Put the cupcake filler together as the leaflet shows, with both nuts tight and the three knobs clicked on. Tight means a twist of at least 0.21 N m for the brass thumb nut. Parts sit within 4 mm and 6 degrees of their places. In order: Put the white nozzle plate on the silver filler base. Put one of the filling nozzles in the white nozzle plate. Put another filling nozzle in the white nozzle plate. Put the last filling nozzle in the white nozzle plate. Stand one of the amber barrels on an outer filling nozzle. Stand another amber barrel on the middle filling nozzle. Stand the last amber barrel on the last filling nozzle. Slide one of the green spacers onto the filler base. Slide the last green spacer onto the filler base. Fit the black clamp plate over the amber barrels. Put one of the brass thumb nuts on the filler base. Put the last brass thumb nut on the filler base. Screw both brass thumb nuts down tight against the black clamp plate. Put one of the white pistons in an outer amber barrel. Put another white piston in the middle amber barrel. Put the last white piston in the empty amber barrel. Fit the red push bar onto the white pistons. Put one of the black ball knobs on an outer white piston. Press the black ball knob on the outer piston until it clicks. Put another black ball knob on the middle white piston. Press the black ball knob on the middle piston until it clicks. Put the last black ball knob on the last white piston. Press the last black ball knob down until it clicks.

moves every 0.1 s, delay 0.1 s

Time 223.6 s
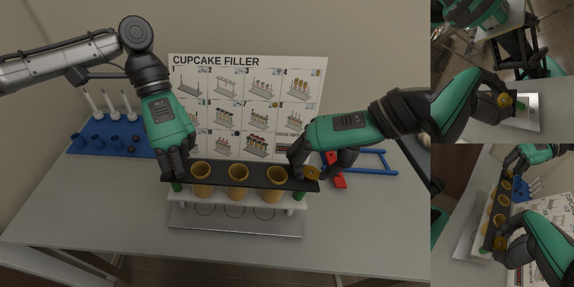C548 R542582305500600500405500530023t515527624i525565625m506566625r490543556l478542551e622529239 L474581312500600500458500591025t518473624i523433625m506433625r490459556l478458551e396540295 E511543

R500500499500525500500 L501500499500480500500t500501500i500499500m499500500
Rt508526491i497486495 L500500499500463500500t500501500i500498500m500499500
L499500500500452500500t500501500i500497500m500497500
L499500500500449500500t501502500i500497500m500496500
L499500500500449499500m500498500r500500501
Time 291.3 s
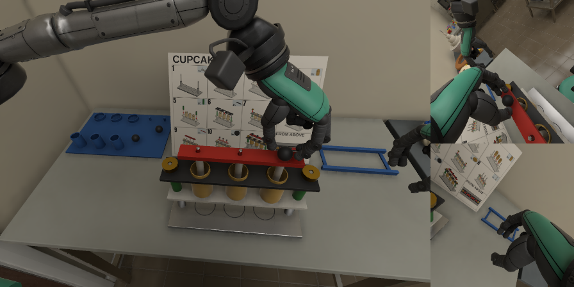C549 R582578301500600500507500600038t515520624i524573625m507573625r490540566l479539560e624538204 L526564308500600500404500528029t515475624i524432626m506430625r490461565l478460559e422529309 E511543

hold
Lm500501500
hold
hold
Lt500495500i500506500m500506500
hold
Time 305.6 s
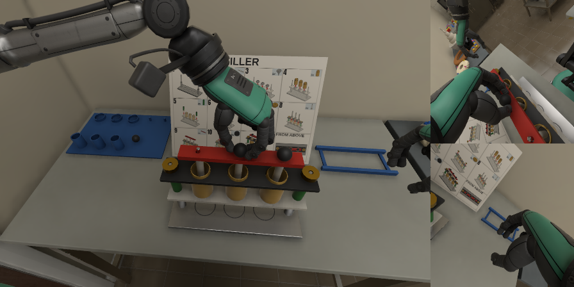C548 R582578301500600500507500600038t515520624i524573625m507573625r490540566l479539560e624538204 L507567310500600500404500528017t516471624i523438625m505439625r490457556l478458551e405532302 E511543

Lm500498500
Lt500501500i500498500m500498500
Lt500502500i500498500m500498500
Lt500506500i500494500m500492500r500501501l500501501
Lt500506500i500492500m500490500r500500503l501502503
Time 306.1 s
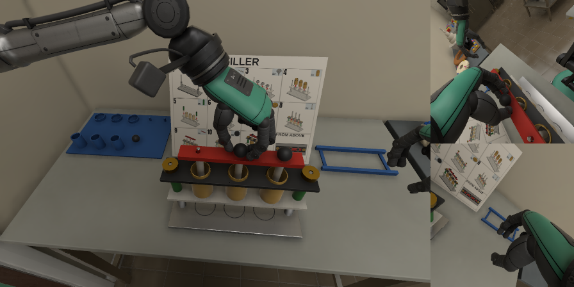C548 R582578301500600500507500600038t515520624i524573625m507573625r490540566l479539560e624538204 L507567310500600500404500528024t515474624i524435625m505436625r490457556l478458551e405532302 E511543

Li500494500m501493500r500501504l501502505
Lr500503504
L500498500r500502505
L499491499m500499500r500501505l500500502
L499485499
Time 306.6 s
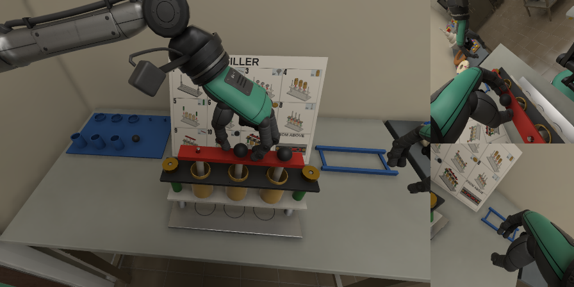C548 R582578301500600500507500600038t515520624i524573625m507573625r490540566l479539560e624538204 L507567310500600500404500528037t515479624i524428625m506428625r490460563l479461556e405532302 E511543

L499488499l500500502
Lr500500501
Lr500500501l500500502
hold
Lt500497500i500501500m500502500
L500500500t500492500i500507500m500508500
Lt500488500i500510500m500511500
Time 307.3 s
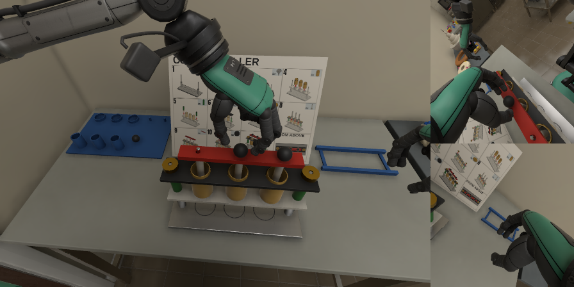C548 R582578301500600500507500600038t515520624i524573625m507573625r490540566l479539560e624538204 L507563310500600500404500528036t515479624i524428625m506427625r490460566l478461559e405531302 E511543

Lt500489500i500510500m500511500
Lt500495499i500501500m500502499
Lt502480493i499509497m500509496r500500498l501500498
Lt500499500i500503500m500502500r500500501l501500500
Lt501490497i499506499m500506499r500500499l501500499
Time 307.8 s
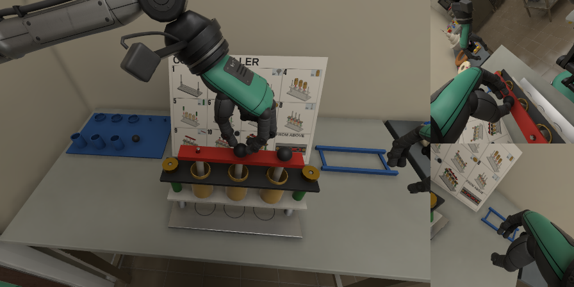C548 R582578301500600500507500600038t515520624i524573625m507573625r490540566l479539560e624538204 L507563310500600500404500528009t516463623i523439624m506439624r490460566l478461559e405531302 E511543

Lt500492497i499504499m500504499r500500497l500500498
Lt501487495i499506498m499507497r500500497
L500501500t500494498i500503499m500504499r500500497l500500497
L500504500t500502501i500500501m500499501r500500497
L500508501t499506503i500498501m500497502r500499498l500499498
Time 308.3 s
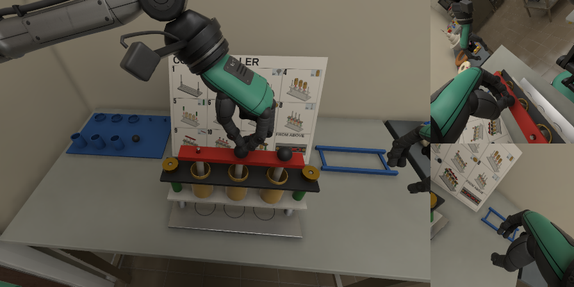C548 R582578301500600500507500600038t515520624i524573625m507573625r490540566l479539560e624538204 L507563310500600500404500528000t516453620i523444624m506446622r490460563l479461556e405531302 E511543

L500513501t499505502i500500501m500498501
L500516500t499503502i500502500m500499501r500499499
L500518500t499504502r500499498l500499498e497504499
L500520500t499505502i500501499e497504499
L499521500t499506503i500500499m500498502l500500499
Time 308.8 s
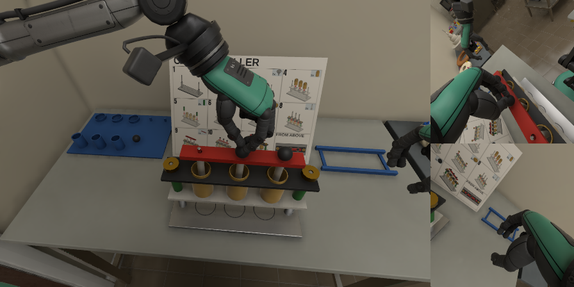C548 R582578302500600500507500600038t515520624i524573625m507573625r490540566l479539560e624538204 L508563311501600501404501528000t516454620i523443625m506445623r490459560l478460554e405531303 E511543

L501501502500500500500t499507503l501501501
Lr500500501l501501502
Li500500501
Lr500500501
hold
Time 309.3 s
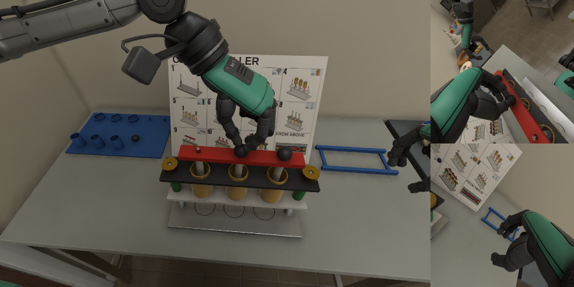C549 R582578301500600500507500600038t515520624i524573625m507573625r490540566l479539560e624538203 L508563310501600501404501528002t515460623i523443624m506443625r490458560l479460554e405530301 E511543

Li500499500r500500501l500500501
Lt500506501i500495500m500495500r500500502l500500502
L500500501t500512501i501490500m500490500r500502503l500500503
Lt500514501i501489500m500489500r500502504l500500503
Lt500511501i500493501
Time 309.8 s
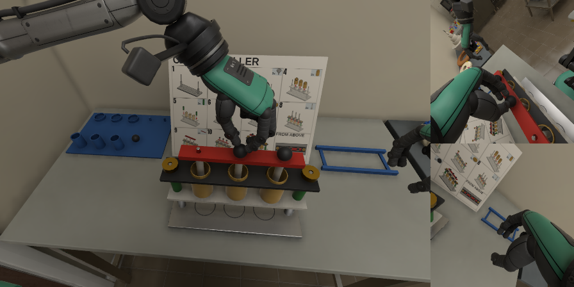C549 R582578301500600500507500600038t515520624i524573625m507573625r490540566l479539560e624538204 L508563310501600501404501528012t515465624i523438625m506439625r490459562l479460556e405530302 E511543

Ll500500502
Lt500502500r500499501
Lr500499501l500501501
L500504499499500501500
L498511498
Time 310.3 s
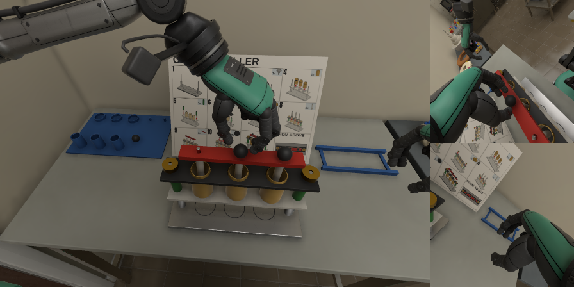C548 R582578301500600500507500600038t515520624i524573625m507573625r490540566l479539560e624538204 L508563310501600501404501528029t515475624i523431626m506431625r491460566l478461560e405530302 E511543

L498513497499500501500
L498508498
R500500500
hold
hold
Lt500496500i500506499m500504500
